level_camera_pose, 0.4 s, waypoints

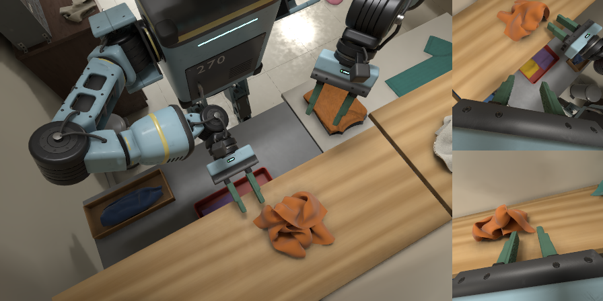R 21 638 127, 44 25 -86, -89 -1 -46, 36. L 180 539 297, -23 87 -44, -89 0 46, 50. Base. Camera 1045, -5 93 37, 100 6 0
R505659282544525414411499454036 L545635324477587456411500546050 B500500500

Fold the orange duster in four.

R510662272
